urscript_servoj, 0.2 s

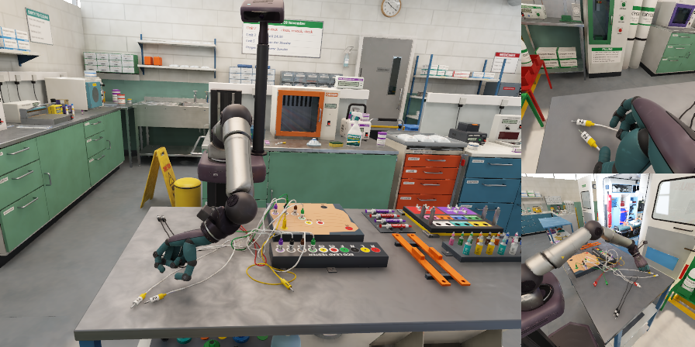R joints -8 71 -6 47 134 -73 -24, 742 -104 40, 43 -31 -85, -52 -85 4, 19, tips 17 23 106, 17 71 108, 6 44 74, -10 41 66, -22 39 60. Torso joints 700. Base. Camera 1384 43 506, -95 9 -30, 7 100 5
servoj([-0.1357, 1.2396, -0.0982, 0.8190, 2.3317, -1.2726, -0.4129])
rq_move(204)
set_thumb([0.017, 0.023, 0.106])
set_index([0.017, 0.071, 0.108])
set_middle([0.006, 0.044, 0.074])
set_ring([-0.010, 0.041, 0.066])
set_little([-0.022, 0.039, 0.060])
set_torso([0.700])
set_base([0.000, 0.000, 0.0000])

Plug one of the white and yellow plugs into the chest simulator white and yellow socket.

servoj([-0.1346, 1.2764, -0.0947, 0.7775, 2.3288, -1.2758, -0.4108])
set_little([-0.021, 0.039, 0.060])
